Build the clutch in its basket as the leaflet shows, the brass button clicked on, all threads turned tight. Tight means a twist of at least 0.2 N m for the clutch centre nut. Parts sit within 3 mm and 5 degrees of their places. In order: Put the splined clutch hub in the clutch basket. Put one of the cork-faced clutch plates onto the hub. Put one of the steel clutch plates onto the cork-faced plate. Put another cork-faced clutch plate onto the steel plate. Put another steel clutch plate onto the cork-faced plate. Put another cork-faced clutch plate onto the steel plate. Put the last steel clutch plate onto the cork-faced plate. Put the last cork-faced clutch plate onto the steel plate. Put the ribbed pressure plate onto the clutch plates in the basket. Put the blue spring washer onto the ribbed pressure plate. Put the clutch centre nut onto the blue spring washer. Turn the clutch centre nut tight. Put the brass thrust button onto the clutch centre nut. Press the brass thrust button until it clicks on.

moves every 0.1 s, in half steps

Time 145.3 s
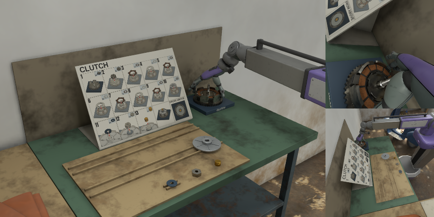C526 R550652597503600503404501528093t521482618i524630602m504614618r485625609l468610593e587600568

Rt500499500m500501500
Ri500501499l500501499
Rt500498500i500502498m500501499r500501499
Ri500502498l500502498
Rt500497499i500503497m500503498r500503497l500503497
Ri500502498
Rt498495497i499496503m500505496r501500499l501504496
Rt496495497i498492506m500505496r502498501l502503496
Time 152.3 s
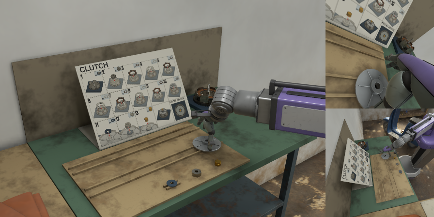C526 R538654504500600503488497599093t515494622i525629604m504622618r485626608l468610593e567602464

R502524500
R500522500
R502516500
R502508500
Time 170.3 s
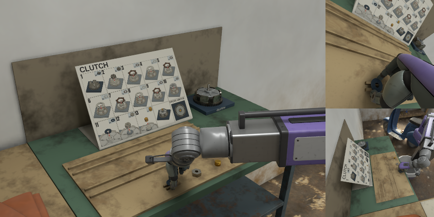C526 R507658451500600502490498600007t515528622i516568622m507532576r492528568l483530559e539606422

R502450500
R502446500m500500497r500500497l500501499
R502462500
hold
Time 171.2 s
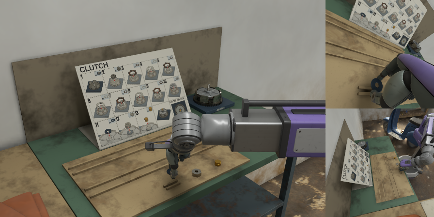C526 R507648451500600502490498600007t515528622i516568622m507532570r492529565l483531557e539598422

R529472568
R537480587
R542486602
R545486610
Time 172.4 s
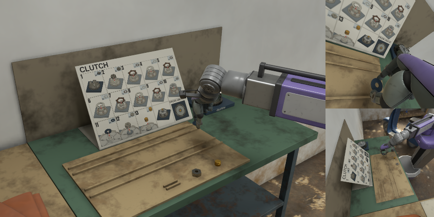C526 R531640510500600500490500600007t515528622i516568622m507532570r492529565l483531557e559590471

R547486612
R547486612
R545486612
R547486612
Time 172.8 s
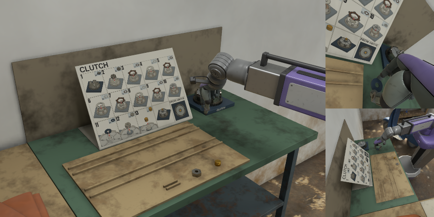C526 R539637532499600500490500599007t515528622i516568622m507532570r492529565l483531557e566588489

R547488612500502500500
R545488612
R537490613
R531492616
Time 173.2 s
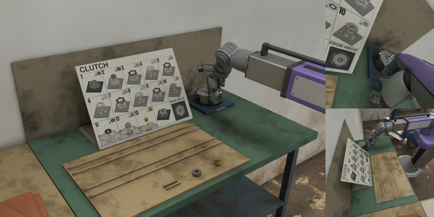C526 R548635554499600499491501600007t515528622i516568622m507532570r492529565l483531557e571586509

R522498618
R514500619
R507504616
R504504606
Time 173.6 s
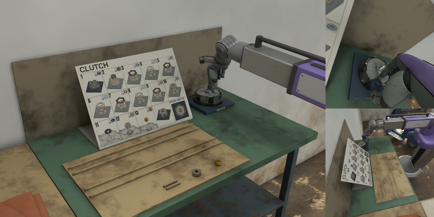C526 R550635578499600499491501600007t515528622i516568622m507532570r492529565l483531557e572586530

R503504592500500500500
R502502578
R502502560
R502502546
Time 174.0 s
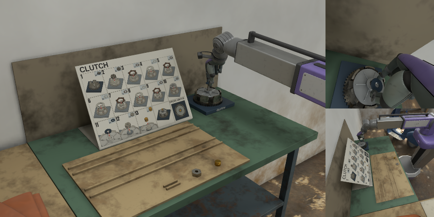C526 R550637594500600499491501600007t515528622i516568622m507532570r492529565l483531557e571587546

R503500526
hold
hold
hold
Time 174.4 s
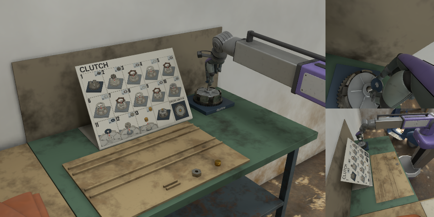C526 R551637597499600499491501600007t515528622i516568622m507532570r492529565l483531557e571588549

hold
hold
R502496496
hold
hold
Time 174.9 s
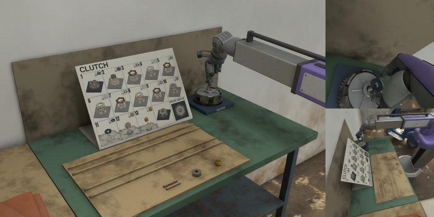C526 R550637597499600499491501600007t515528622i516568622m507532570r492529565l483531557e571588549

hold
R504502500
R504506500498500500500
R504508500
R502506500
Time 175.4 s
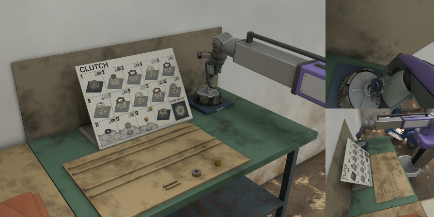C526 R551638597499600498491502600007t515528622i516568622m507532570r492529565l483531557e571588549

R502506498
R502504498
R502502498
hold
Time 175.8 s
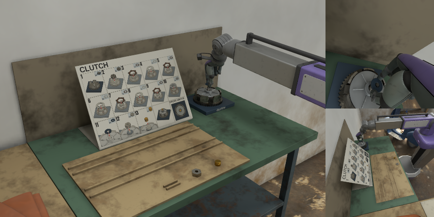C526 R551640597499600498491502600007t515528622i516568622m507532570r492529565l483531557e571590549

hold
hold
R504504500
R504510500
R502516500t502512497r499500498
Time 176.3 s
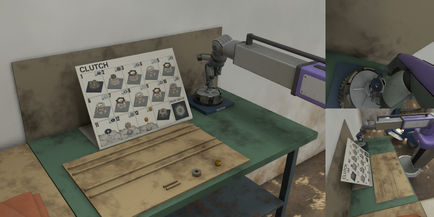C526 R551641597499600498491502600007t515528622i516568622m507532570r492529565l483531557e571591549

R502518498
R502518498
R504514498
hold
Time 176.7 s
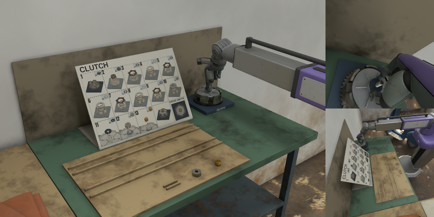C526 R551644597499600498491502600007t516528622i516568622m507532570r492529564l483531557e571594549

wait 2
Rt500506498i500494499r500500499
Rt500499500i500499500r500500501
Ri500501500r499500500
Rt500499500r500500499
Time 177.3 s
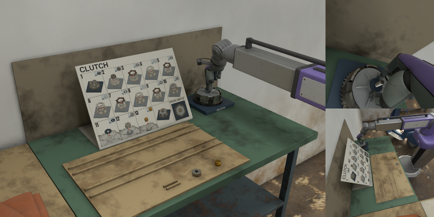C526 R551645597499600498491502600009t516527622i515570623m507532570r492528565l483531557e571594549

Rt500499500i500501500r500500499
Rt500499500
Rt500495500i500505500m500500501r500500501l500500501
R502498500t500492500i500508500m500500503r500500504l500500502
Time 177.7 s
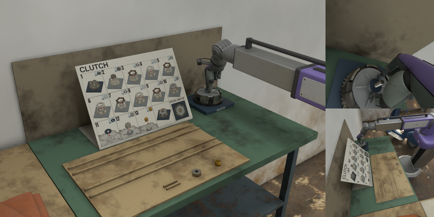C526 R551645597499600498491502600014t516524622i515573623m507532570r492528565l482531557e571594549

Rm500502511r499502509l500500508
Rt499496500m500504511l500500508
Rt499498500i500501500m500503509r500502507l500501508
Ri499499500m499502507r500501503
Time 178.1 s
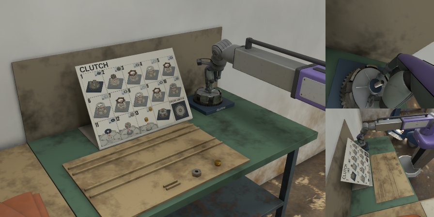C526 R551645597499600498491502600023t515518622i515578623m507535582r491531575l482531566e571594549

R502488498i500499500m499501503r500501503l500502504
R502470498m500501503l500501502
R502452498m500501502l500501502
R502442498r500500501l500500502
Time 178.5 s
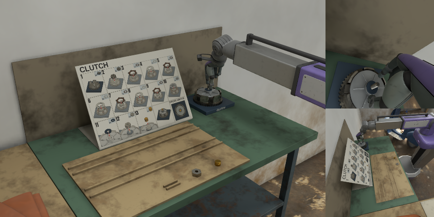C526 R551639597499600498491502600024t515518622i515577623m506536586r491531578l482532569e571590549

R502450500
hold
Rl500500501
hold
hold
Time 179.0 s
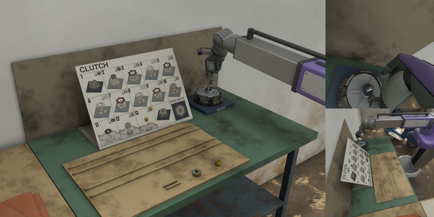C526 R551634597499600498491502600024t515518622i515577623m506536586r491531579l482532570e571585549

R503496472500502500500t500501500i500498500
R504496441500504500500t500503499i500496500r500500499
R507496407500506500500t501510498i501489499m500499498r500499497l501500498
R508498393500508500500t499500500i499500500m500500501r500500499l500500501
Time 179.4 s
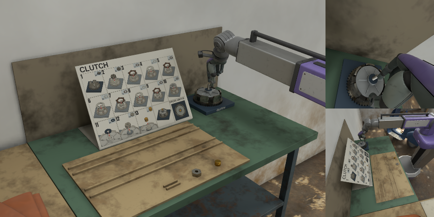C526 R551634585499600498494502600015t516523621i516571622m506536586r491531577l482532569e571585540

R506498381500512500500t500506499i500495500m500500499r500500498l501500500
R502500377500514500500t499496501i499505501m500501501r500500501l500500502
R496502378500514500500
R490506376500514500500t500496501m500500501
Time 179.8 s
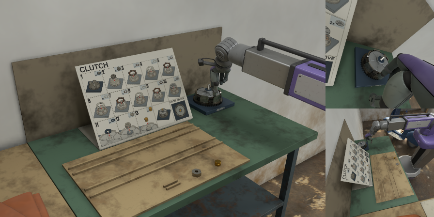C526 R551635562499600499502501600020t515521622i515575623m506537586r491531578l482532570e571586518

R484510377500516500500
R478512380498516498500
R472514380498516498500
R468516381498516500500
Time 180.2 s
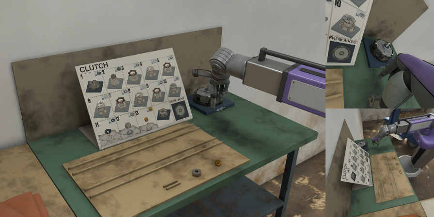C526 R546637538499600500513500599021t515520622i515575623m506536587r491531579l482532571e567588497

R468518381498516500500
R468518381498516500500
R468516381500516500500
R468516383500516500500
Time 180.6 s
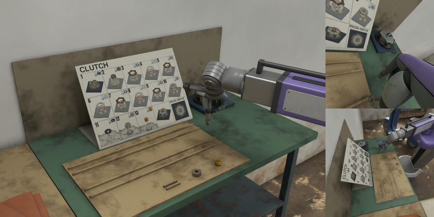C526 R540641515499600501524500597021t515520622i515575623m506536587r491531579l482532571e560591477

R468516383498516498500
R468518383498516498500
R468516381498516500500
R468516381498514500500
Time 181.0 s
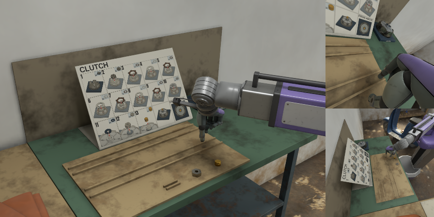C526 R534644492499600501534500594021t515520622i515575623m506536587r491531579l482532571e553594458

R469516384498512500500
R471518392498512500500
R475522404498510500500
R480524418498508500500
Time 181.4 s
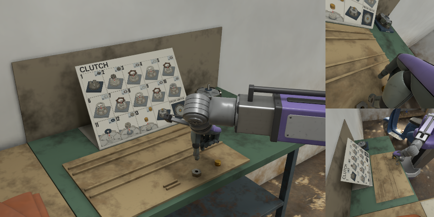C526 R529648472500600501541499591021t515520622i515575623m506536587r491531579l482532571e546597441

R486524437
R491522453498504500500
R495514472
hold
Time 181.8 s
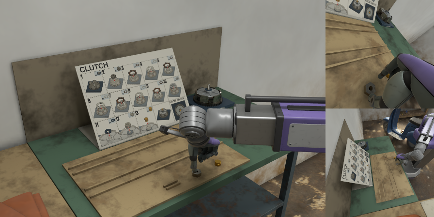C526 R527652464500600500543500590021t515520622i515575623m506536587r491531579l482532571e544601434

hold
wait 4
R502500502
hold
hold
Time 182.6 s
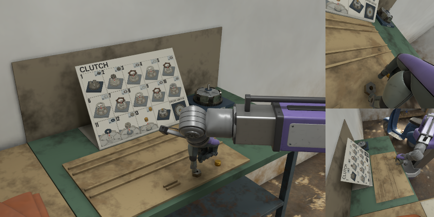C526 R527652464500600500543500590021t515520622i515575623m506536587r491531579l482532571e543601434

R500498502
hold
hold
R502506500500498500500
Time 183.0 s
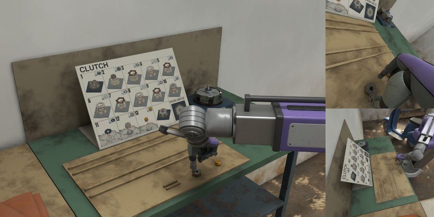C526 R526652464500600500543500590021t515520622i515575623m506536587r491531579l482532571e543601434

R500514502
R500522502500498500500
R502524502
R502524500
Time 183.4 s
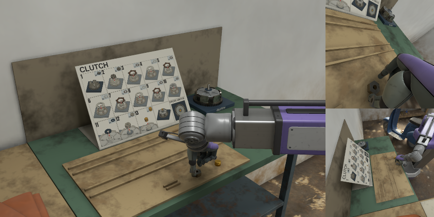C526 R526657465500600500542500591021t515520622i515575623m506536587r491531579l482532571e543604434

R502520500
R502512500
hold
R502500500
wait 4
Rt500501500i500496500
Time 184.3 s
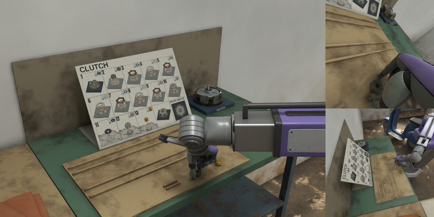C526 R526659464500600500542500591021t515520622i515575623m506536587r491531579l482532571e543606434

Rt500505500i501489499
Ri501489499
Rt500505500
Rt500505500i500498500
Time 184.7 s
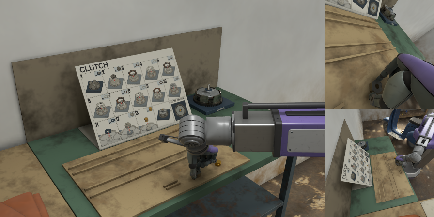C526 R526659464499600500542500591012t515523622i516565622m506536587r491531579l482532571e543606434

hold
Rt500505500i500499500
Rt500501500i500497500
Rt500503499i500499500
Rt501516495i502486497m500499498r500500497l501500498
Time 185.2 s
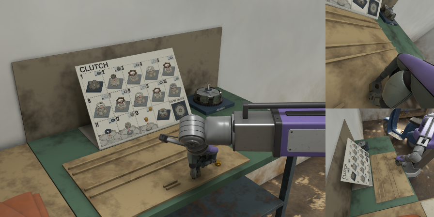C526 R526659464499600500542500591011t515524622i516564623m506536587r491531579l482532571e543606434

Rt502529489i504474491m500498496r500499496l502499497
Rt504535484i506467486m500498496r500499496l502499496
Rm500498496r500499496l502499496
Rt507534485i501467485m500498496r500499496l502499496
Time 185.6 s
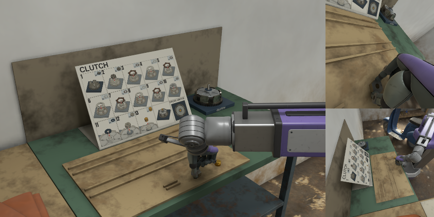C526 R526659464500600500542500591006t512527621i518562622m506534582r492530575l483531566e543606434

Rt509534485m500499496r500499496l501499496
Rm500499496r500499496l501499496
Rm501499496r500499496l501500497
Rm501499496r500499496l501500498
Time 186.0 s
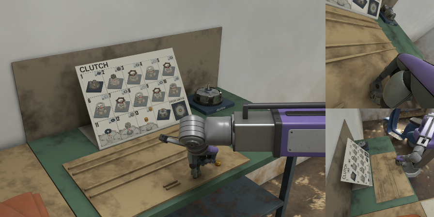C526 R526659464500600500542500591005t514527622i517562622m507533577r492529571l484529561e543606434

R500494502m500499496r500499496l500501498
R500480502m500499496r500499496
R502462502
R502448500m500500497r500500497l500501499
